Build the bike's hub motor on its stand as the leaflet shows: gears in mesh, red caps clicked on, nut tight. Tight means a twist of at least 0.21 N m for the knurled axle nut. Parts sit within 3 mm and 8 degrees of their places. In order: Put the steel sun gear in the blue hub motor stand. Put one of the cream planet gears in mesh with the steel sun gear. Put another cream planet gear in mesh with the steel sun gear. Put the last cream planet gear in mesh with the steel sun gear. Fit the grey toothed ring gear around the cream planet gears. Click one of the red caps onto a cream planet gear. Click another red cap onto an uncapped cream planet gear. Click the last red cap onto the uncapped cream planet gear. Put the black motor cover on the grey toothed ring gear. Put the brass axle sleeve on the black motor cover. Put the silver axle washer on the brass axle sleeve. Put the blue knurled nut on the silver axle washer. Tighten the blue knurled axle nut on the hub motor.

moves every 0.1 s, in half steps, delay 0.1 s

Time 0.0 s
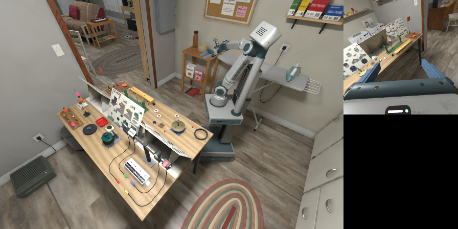C546 R573649584409538485492519598110e644602510

hold
B500500498
B500500491
B500500482
B500500471
B500500463
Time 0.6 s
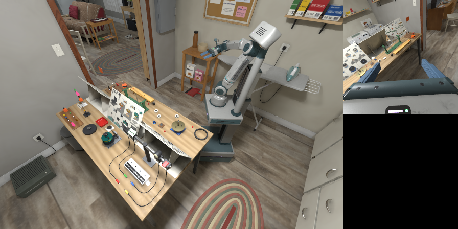C546 R574649584408538486493519598110e643602509

B500500455
B500500449
R502500502 B500500442
B500500436
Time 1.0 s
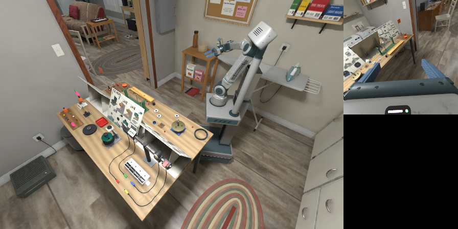C546 R582649590407538497504519598110e642602507

B500500430
B500500425
B500500421
B500500418
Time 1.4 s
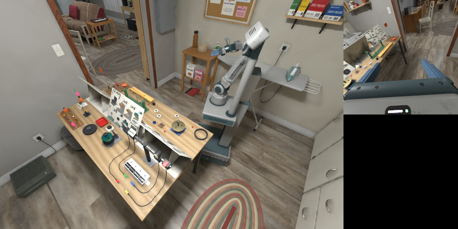C546 R600649599409538518526519595110e640602505

B500500417
B500500416
B500500416
B500500417
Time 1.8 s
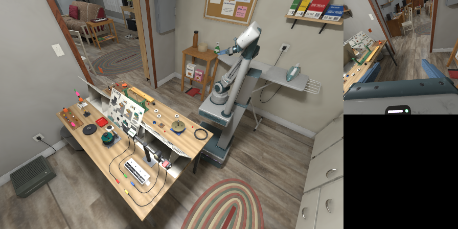C546 R618649603415538536546519587110e637602502

B500500419
B500500423
B500500427
B500500432
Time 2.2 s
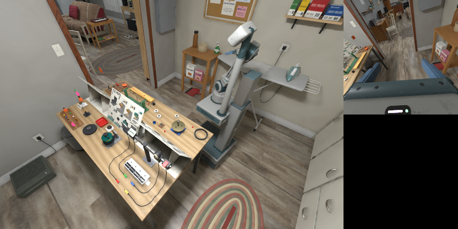C546 R642649603428538558567519572110e634602501

B500500438
B500500445
B500500453
B500500460
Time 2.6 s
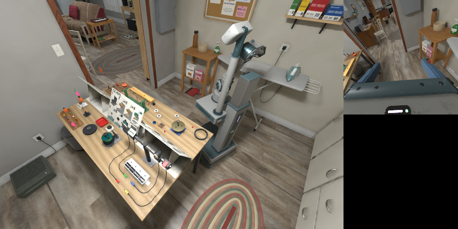C546 R657649599440538570579519558110e631602500

B500500469
R497500501 B500500477
B500500487
B501500495
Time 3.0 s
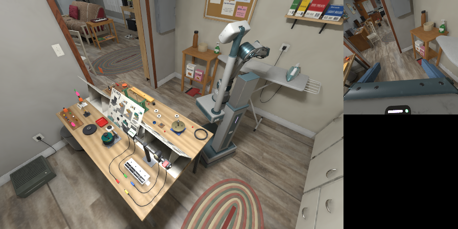C546 R665649595447538576585519550110e629602500

B507500504
B517500513
B529501522
B541501529
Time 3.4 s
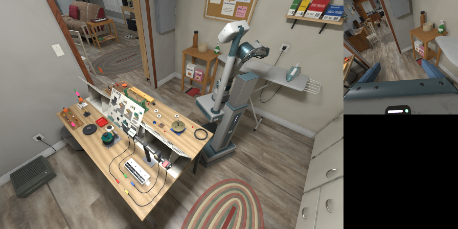C546 R664649598447537576585519550110e628602502

R498500503 B550502533
B557502538
B562502542
B566503543
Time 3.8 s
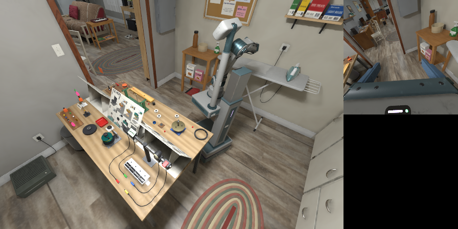C546 R647649620440538570579519558110e620602521

B567503545
B565503544
B561502539
B555502536
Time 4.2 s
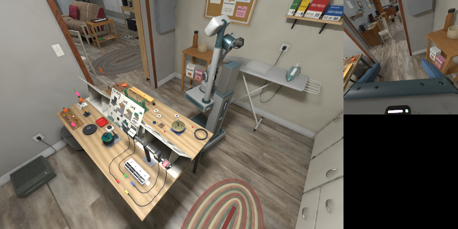C546 R620649647431538562571519568110e607602545

B548502532
B539501526
B528501517
B516500509
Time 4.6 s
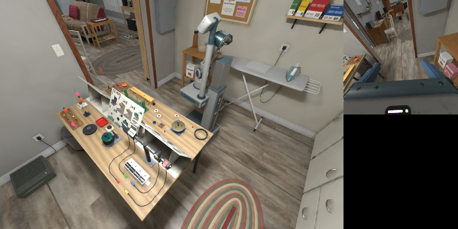C546 R598649665425538554564519575110e595602562

B505500505
B500500505
B499500513
B500500522
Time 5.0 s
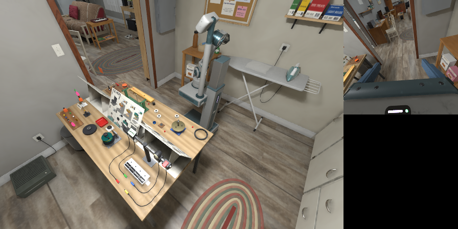C546 R594649667424538553562519576110e593602565

B500500531
B500500538
B500500544
B500500550
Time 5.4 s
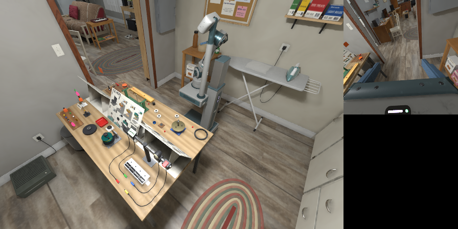C546 R587649668420538547556519581110e594602565

B500500555
B500500561
R497500499 B500500566
B500500571
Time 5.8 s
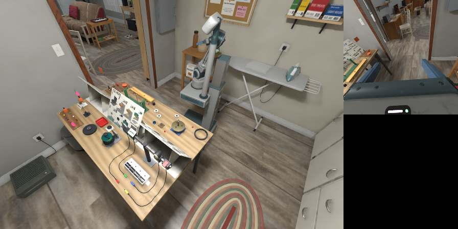C546 R573649667414538533542519589110e596602567

R500500500 B500500575
B500500579
B500500582
B500500584
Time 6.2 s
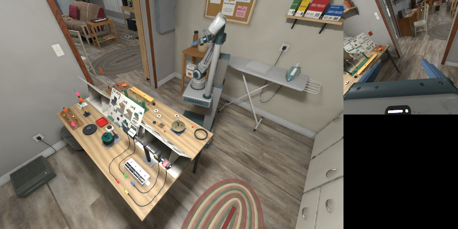C546 R554649661408538514522519596110e599602569

B500500585
B500500586
B500500586
B500500586
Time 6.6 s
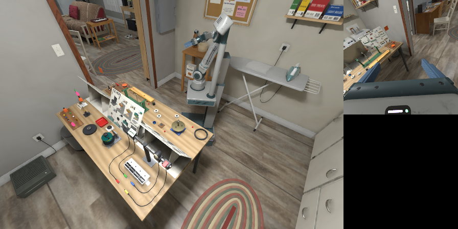C546 R535649651408538490498519598110e601602573

B500500584
B500500581
B500501578
B500501575
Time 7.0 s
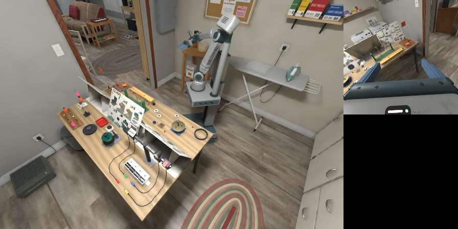C546 R519649636413538468473519595110e603602577

B500501571
B500501566
B500501560
B499501554
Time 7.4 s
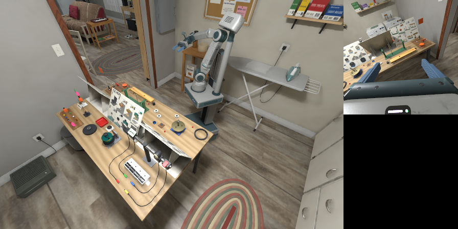C546 R509649620422538450454519587110e603602580

B499501548
B500501542
B500501534
B500501526
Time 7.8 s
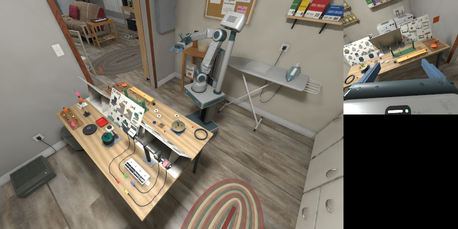C546 R504649610429538440443519580110e603602583

R502500501 B500501519
B500501512
R499500502
hold
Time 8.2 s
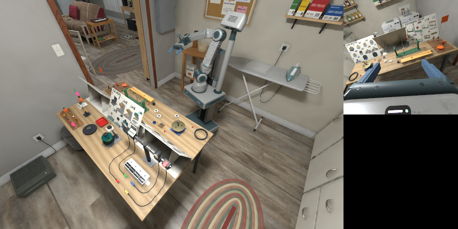C546 R502649603434538435437519575110e603602584

hold
B500500500
hold
R497502498501500498500
R495508494504500495500
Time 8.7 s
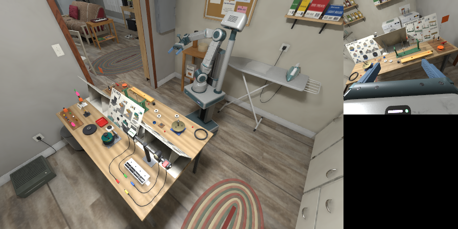C546 R502649603434538435437519575110e603602584

R490512490505500491500
R485518486506502489500
R481522483510502487500
R479528478511502486500e479492484
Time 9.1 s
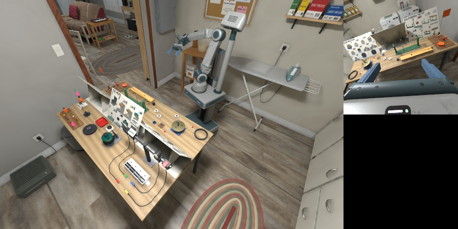C546 R499652601436545437439520576110e601602583

R476534476512502481500e475492480
R472540474513504480500e473492482
R471542472516504479500e475492483
R469546471519504479500e471492482
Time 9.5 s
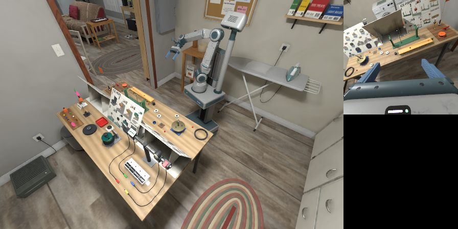C546 R494659596442559443443521579110e596600579

R469552468522504479500e469492481
R469556468523504480500e466492481
R469558468523504480500e463494482
R467558467525504481500e461496482
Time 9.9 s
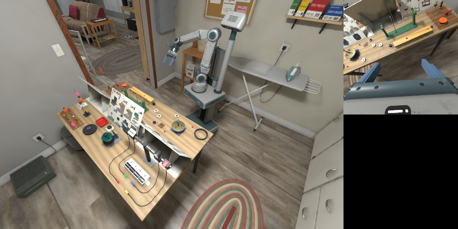C546 R487671589451575455448516584110e590598576

R467560467525504484500e461496485
R468560463523504487500e460496487
R468560460523502490500e459496488
R467558457521500493500e459498491
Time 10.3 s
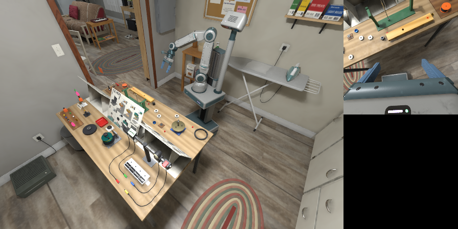C546 R480684581460587471452507587110e581597572

R468554453520498497500e459498494
R471550450517498501500e460500497
R472548441513496503500e460500499
R475544435511494506500e462502501
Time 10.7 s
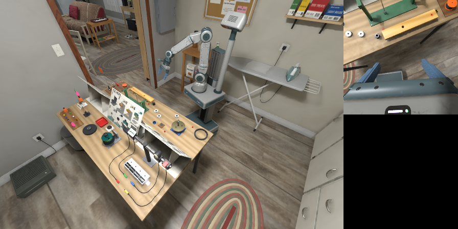C546 R473695571462591483451496587110e571597571

R474536429507492508500e465504503
R479530423503492510500e467504507
R482524418499490512500e468504508
R486518413495490514500e471504511
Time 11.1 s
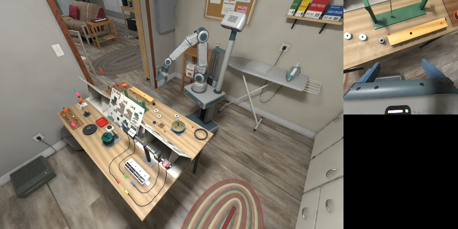C546 R468703555458589485446489584110e563598572

R490510411490490513500e475504513
R496502411487490513500e476504514
R499496410486488515500e479504517
R503492414485488513500e480504520
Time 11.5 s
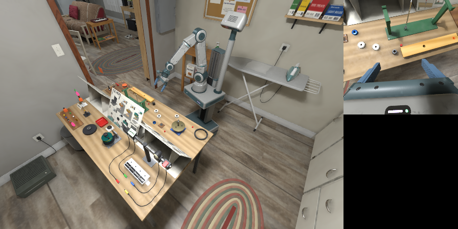C546 R466705539452585477442489581110e558598574

R506486416481490511500
R510482422481490511500
R512478429481490511500
R513476437483490509500
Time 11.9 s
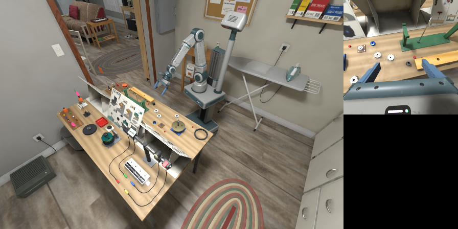C546 R468702519446575462436493576110e555599577

R512476446484492508500
R514480453485492506500e492504514
R512482461488494503500e495502509
R510484470490496503500e495502509
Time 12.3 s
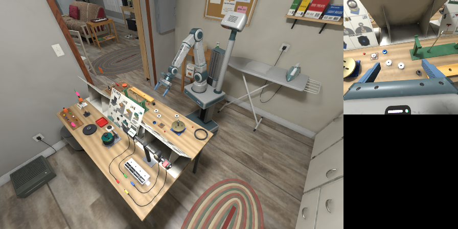C546 R470697508445567451432498573110e553600581

R506488479493496502500e497502508
R506494489496498502500e498500506
Re498500503
hold
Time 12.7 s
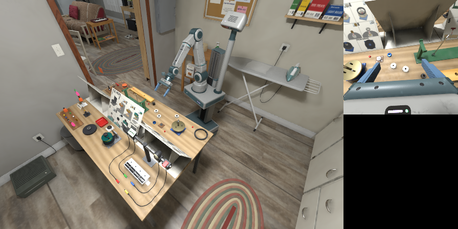C546 R472695504445564447430500572110e552600582

hold
R496508502500506500460
R491516505500514500460
R489520507501522498460
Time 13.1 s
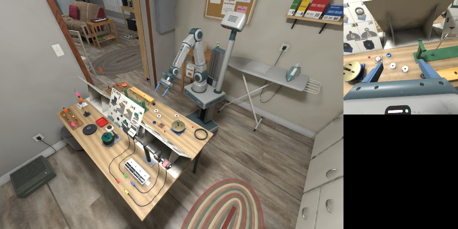C546 R471695504444564448432500573095e552600581

R487520510501526498476
R486522512500528500500e493502467
R483528515500532500500e476506476
R481534521501538498500e466510476
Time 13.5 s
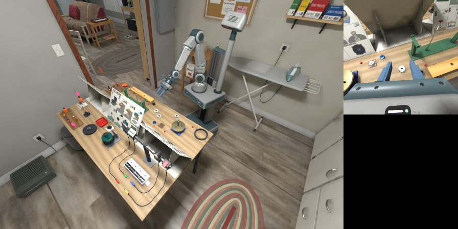C546 R468701506435564460448501586046e553599571

R484536518501540498500e460512477
R483536519500540497500
R483536519500540497500
R484534518501538498500
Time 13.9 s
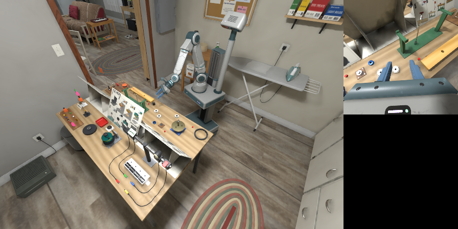C546 R464708510427565480475501597046e544602567

R487536517501538498500
R485534519500540500500
R485534516500540500500
R485534516501538498500
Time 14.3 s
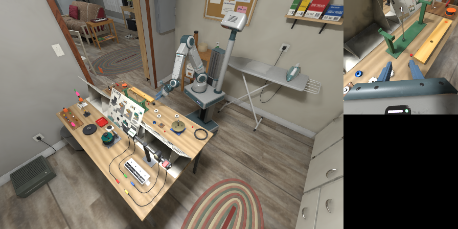C546 R461715514425566502503501600046e533607562

R487536517501538498500
R487534517500538500500
R487534517500538500500
R488534519500538497500
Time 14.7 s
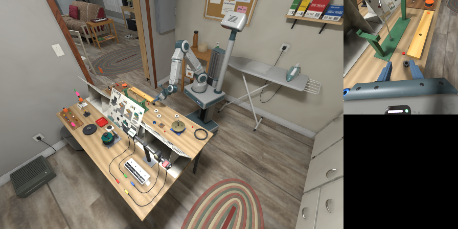C546 R458723518429566523531500595046e522614556

R489534517500538497500
R491532515500536500500
R493524509500528500500
R494516508501518498500
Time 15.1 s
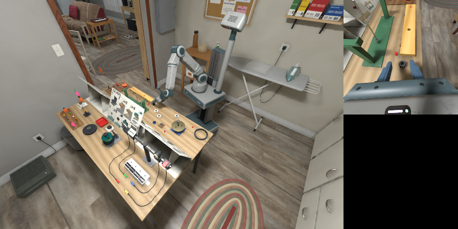C546 R456729521437567539553500585046e513622550

R498506506500508500500e487512500
hold
hold
R500500500
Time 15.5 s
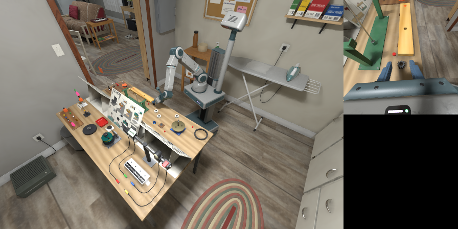C546 R455731522441567545560500580046e511625549

R497506500
R489520507
R483532512
R482538514500502500500
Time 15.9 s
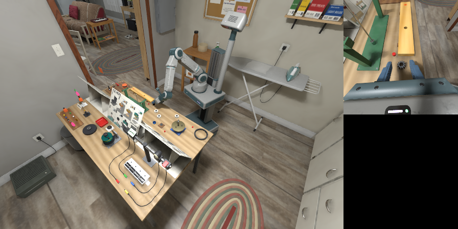C546 R454734523441567545560500580046e509626549

R487536510
R491532508
R494524505
hold
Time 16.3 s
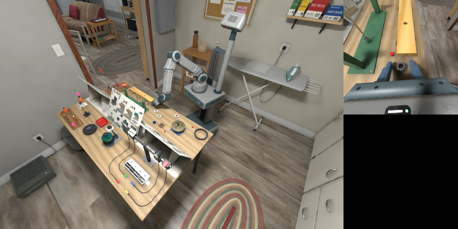C546 R451741525441567545561500579046e505631548

hold
R500500500500500500460
R500500500500500500460
R500500500500500500460
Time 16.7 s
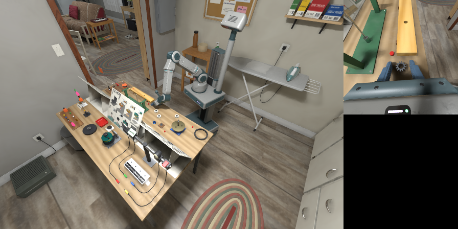C546 R451742525441567545561500579031e504632547

R500500500500500500490
R500500500500500500490
R500500500500500500490
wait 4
R500480500
R501458498500498500500
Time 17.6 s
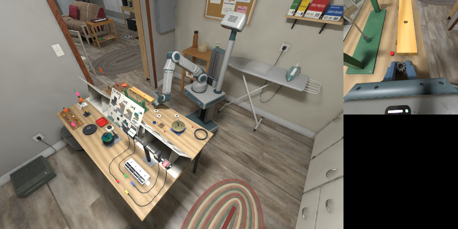C546 R451742525441567545561500579026e504632547

R513442487500492500500
R526440472500486500500
R538452454500476500500e538464504
R548470441500468500500e533472500
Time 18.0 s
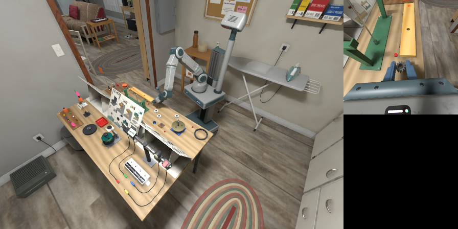C546 R455730521437567540554500584026e511624549

R552480439500464500500
R553480438500464500500
R555480436500464500500
R555480436500464500500
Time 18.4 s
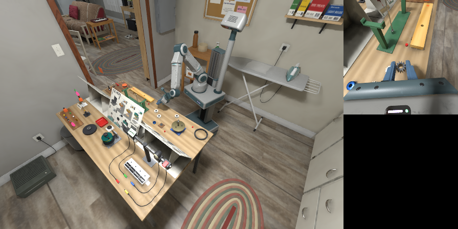C546 R464726509430567525534500594026e518618549

R555480436500462500500
R555480436500462500500
R555482436500464500500e523486500
R555482436500464500500e520486500
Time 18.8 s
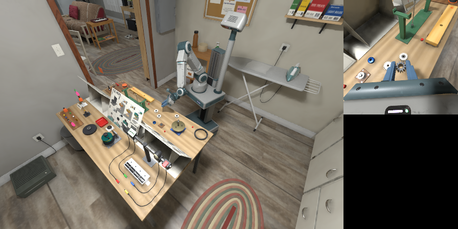C546 R477721494426567503503500600026e526614547

R556480437498464499500e523486500
R557480436500462500500
R557480436500462500500
R557480436500462500500
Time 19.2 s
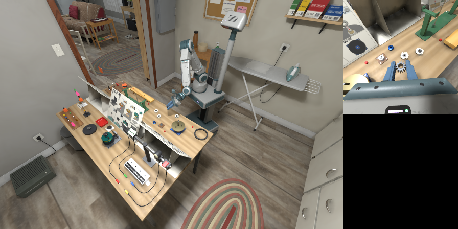C546 R490717480428567482476499597026e530611547

R559480437498464499500
R559482437498464499500
R559480437500462500500
R558480438500462500500
